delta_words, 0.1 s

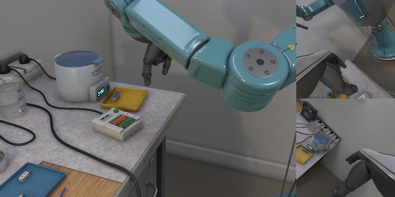R 112 140 1050, 0 100 0, -93 0 38, 96, tips 15 -12 123, 21 106 124, 4 106 125. L 18 315 743, -6 100 4, -57 0 -82, 39, tips 16 -10 125, 15 -84 126, 6 -43 74. Camera 460, 0 46 89, 100 1 0

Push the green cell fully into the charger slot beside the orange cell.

done
